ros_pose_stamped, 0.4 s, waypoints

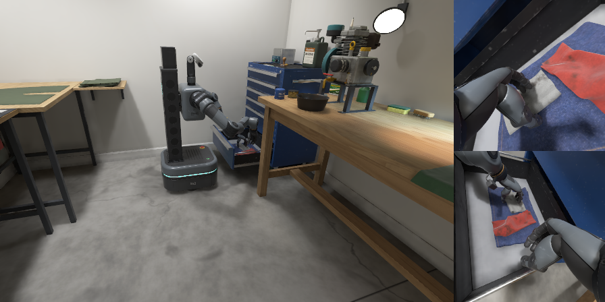R 517 -102 355, -27 -7 -96, 67 70 -25, 20, tips 17 29 124, 25 65 125, 6 65 124, -14 66 121. L 566 192 195, 3 0 -100, -100 -7 -3, 65, tips 17 -6 123, 27 -87 125, 6 -89 124, -16 -86 121. Base. Camera -227 -1806 1126, 28 86 -42, 96 -29 3
right_pose: {position: {x: 0.5175, y: -0.1019, z: 0.3548}, orientation: {x: -0.375, y: -0.916, z: 0.087, w: 0.114}}
right_gripper: {position: 0.0196}
right_thumb: {thumb_x: 0.0172, thumb_y: 0.0285, thumb_z: 0.1235}
right_index: {index_x: 0.0251, index_y: 0.0646, index_z: 0.1248}
right_middle: {middle_x: 0.0056, middle_y: 0.0647, middle_z: 0.1243}
right_ring: {ring_x: -0.0142, ring_y: 0.0655, ring_z: 0.1209}
left_pose: {position: {x: 0.5664, y: 0.1917, z: 0.1953}, orientation: {x: -0.730, y: 0.683, z: -0.009, w: 0.010}}
left_gripper: {position: 0.0649}
left_thumb: {thumb_x: 0.0171, thumb_y: -0.0065, thumb_z: 0.1234}
left_index: {index_x: 0.0272, index_y: -0.0872, index_z: 0.1246}
left_middle: {middle_x: 0.0056, middle_y: -0.0886, middle_z: 0.1243}
left_ring: {ring_x: -0.0161, ring_y: -0.0861, ring_z: 0.1212}
base: {forward: 0.0000, left: 0.0000, turn_left: 0.000}

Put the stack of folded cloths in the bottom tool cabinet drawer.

right_gripper: {position: 0.0199}
right_thumb: {thumb_x: 0.0172, thumb_y: 0.0277, thumb_z: 0.1237}
right_index: {index_x: 0.0252, index_y: 0.0646, index_z: 0.1248}
right_middle: {middle_x: 0.0056, middle_y: 0.0646, middle_z: 0.1243}
right_ring: {ring_x: -0.0145, ring_y: 0.0654, ring_z: 0.1209}
left_pose: {position: {x: 0.5775, y: 0.1833, z: 0.2079}, orientation: {x: -0.733, y: 0.681, z: -0.005, w: 0.003}}
left_gripper: {position: 0.0470}
left_thumb: {thumb_x: 0.0171, thumb_y: -0.0115, thumb_z: 0.1235}
left_index: {index_x: 0.0270, index_y: -0.0820, index_z: 0.1246}
left_middle: {middle_x: 0.0056, middle_y: -0.0815, middle_z: 0.1243}
left_ring: {ring_x: -0.0161, ring_y: -0.0821, ring_z: 0.1212}
